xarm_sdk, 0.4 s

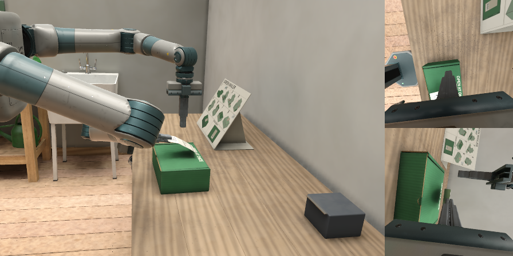R 587 37 152, 96 20 -22, 22 0 97, 0. L 662 150 171, 0 0 -100, 100 4 0, 0. Base. Camera 440 -1060 542, 20 93 -30, 98 -20 5
right.set_servo_cartesian([587.3, 36.8, 151.9, 102.7, -2.3, 101.0])
right.set_gripper_position(1)
left.set_servo_cartesian([661.7, 149.7, 170.9, 179.9, 0.1, 92.3])
left.set_gripper_position(0)
base.move(0.0, 0.0, 0.0)

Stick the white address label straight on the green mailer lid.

right.set_servo_cartesian([587.8, 35.5, 147.9, 102.7, -2.2, 101.0])
right.set_gripper_position(0)
left.set_servo_cartesian([662.2, 146.4, 169.9, 179.9, 0.1, 92.3])
left.set_gripper_position(1)
